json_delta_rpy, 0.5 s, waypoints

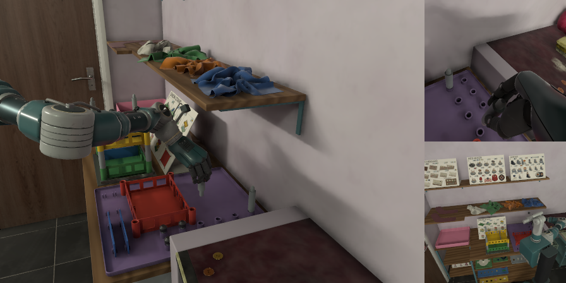R 530 -474 199, 32 3 -95, 14 -99 1, 15, tips 15 32 124, 22 60 126, 4 63 126, -13 55 121, -28 56 110. Base. Camera -66 -1144 679, 64 67 -38, 73 -69 1

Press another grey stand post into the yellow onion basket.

{"arm": {"position": {"x": -56.6, "y": 177.5, "z": 64.8}, "rotation": {"roll": -0.2, "pitch": 0.3, "yaw": 0.4}, "grip": 0.00, "thumb": {"thumb_x": 1.0, "thumb_y": 17.1, "thumb_z": -5.7}, "index": {"index_x": -0.9, "index_y": -9.4, "index_z": -3.2}, "middle": {"middle_x": 0.0, "middle_y": -7.4, "middle_z": -2.7}, "ring": {"ring_x": 0.0, "ring_y": -0.1, "ring_z": 0.0}, "little": {"little_x": 0.1, "little_y": 0.7, "little_z": 0.0}}, "base": {"forward": 0.1, "left": 0.0, "turn_left": 0.0}}
